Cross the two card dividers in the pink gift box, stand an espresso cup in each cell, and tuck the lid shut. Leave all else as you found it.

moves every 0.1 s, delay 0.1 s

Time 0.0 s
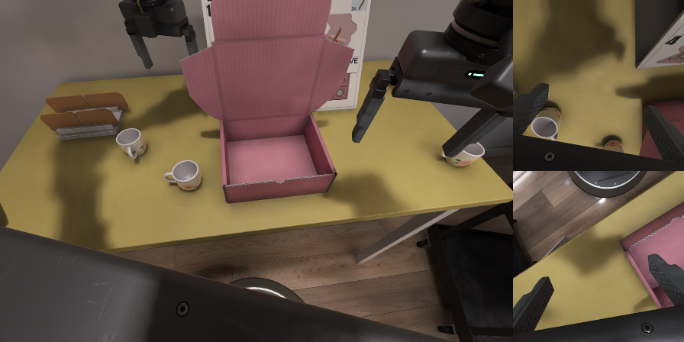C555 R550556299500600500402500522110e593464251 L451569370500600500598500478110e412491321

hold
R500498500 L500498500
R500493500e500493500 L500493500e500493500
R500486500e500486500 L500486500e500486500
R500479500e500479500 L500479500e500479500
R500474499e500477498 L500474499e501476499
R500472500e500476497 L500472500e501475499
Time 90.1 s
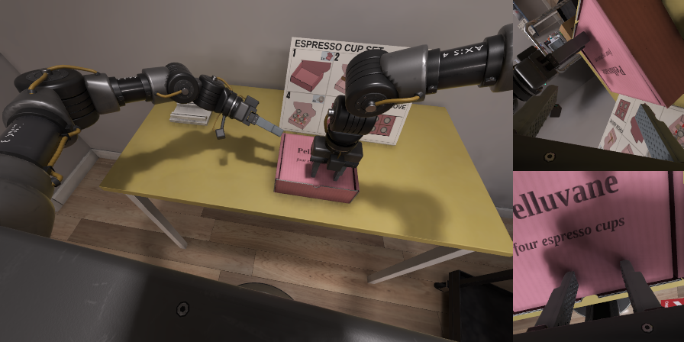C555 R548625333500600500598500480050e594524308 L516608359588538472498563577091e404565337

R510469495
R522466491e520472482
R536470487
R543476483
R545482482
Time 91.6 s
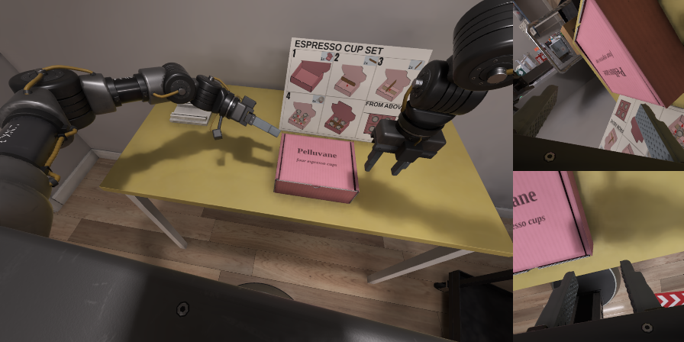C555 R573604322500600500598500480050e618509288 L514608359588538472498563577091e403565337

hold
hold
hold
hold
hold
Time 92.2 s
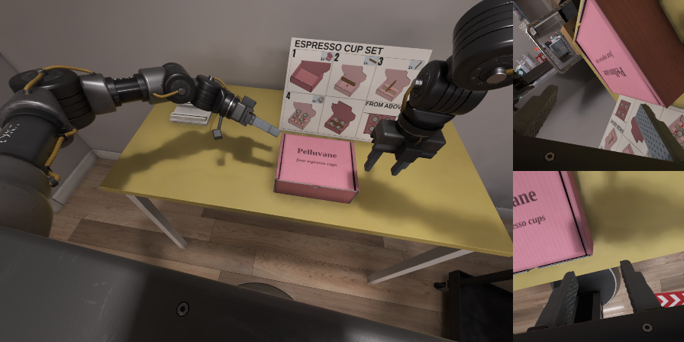C555 R573604322500600500598500480050e618509289 L514608359588538472498563577091e403565337

done
